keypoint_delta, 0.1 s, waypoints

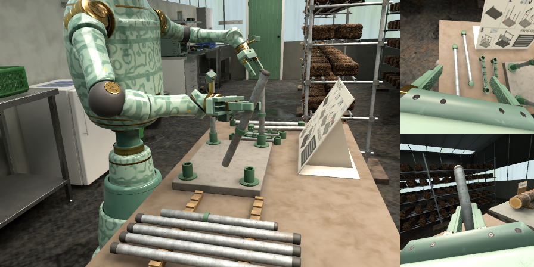R 129 194 829, 69 -10 -72, -72 -11 -68, 21. L 269 206 1579, 50 81 -31, -52 0 -85, 110. Base. Camera 483, -1 30 95, 100 4 0

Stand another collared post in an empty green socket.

R521516543464445478492451510 L500501502498497497500500496 B500500500
